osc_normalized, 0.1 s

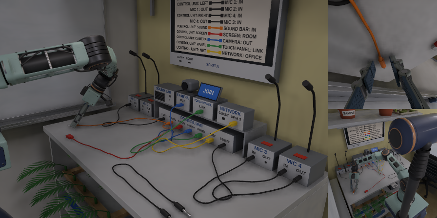R 444 322 845, -46 35 -82, -60 -80 0, 36. Base. Camera -6 -883 1309, 59 74 -32, 78 -62 0

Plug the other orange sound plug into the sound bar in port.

[0.000, 0.000, 0.000, 0.000, 0.000, 0.000, 0.63, 0.000, 0.000, 0.000]
